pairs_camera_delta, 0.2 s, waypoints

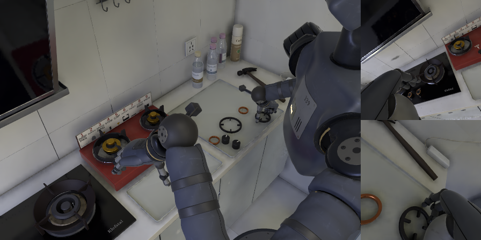R 405 -23 1504, 3 74 68, 70 -50 51, 58, tips 15 -3 124, 15 96 125, 6 43 74, -10 40 66, -21 39 60. L -84 126 741, 2 74 67, 88 31 -37, 96, tips 15 12 123, 21 -106 124, 4 -106 125, -13 -107 122, -28 -104 102. Base. Camera 1026, -3 -74 -67

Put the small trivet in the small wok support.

R: position x=+1 y=+3 z=+2 grip=-1 thumb thumb_x=+0 thumb_y=+0 thumb_z=+0 index index_x=+0 index_y=+0 index_z=+0 middle middle_x=+0 middle_y=+0 middle_z=+0 ring ring_x=+0 ring_y=+0 ring_z=-1 little little_x=+0 little_y=+0 little_z=+0 | L: position x=+0 y=+0 z=+0 | base forward=+0 left=+0 turn_left=+0.0
